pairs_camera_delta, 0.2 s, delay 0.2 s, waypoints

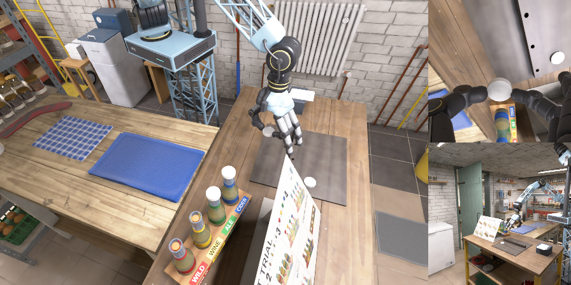R 191 -37 829, 0 73 68, 72 47 -51, 36, tips 0 -31 158, 30 106 171, 0 28 160, -30 106 171. Base. Camera 776, -8 -67 -74

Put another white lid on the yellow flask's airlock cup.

position x=-49 y=+8 z=-29 rotation rx=+0.2 ry=-0.9 rz=-0.4 grip=-15 thumb thumb_x=+0 thumb_y=+3 thumb_z=-1 index index_x=+0 index_y=+0 index_z=+0 middle middle_x=+0 middle_y=-4 middle_z=-1 ring ring_x=+0 ring_y=+1 ring_z=+0 | base forward=+0 left=+0 turn_left=+0.0
